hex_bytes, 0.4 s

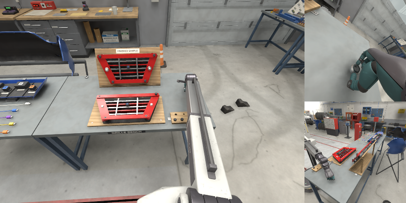R 297 800 901, 1 100 0, 28 0 96, 10, tips 17 26 104, 18 70 105, 7 32 76, -8 29 70, -16 30 60. Base. Head -3 47. Camera 803, 0 73 68, 100 0 0

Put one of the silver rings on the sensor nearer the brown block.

B153DF6DC80D8026D0FFF8088117FE8008008008007FF7EC8028047F17FB8027F1800800800800800
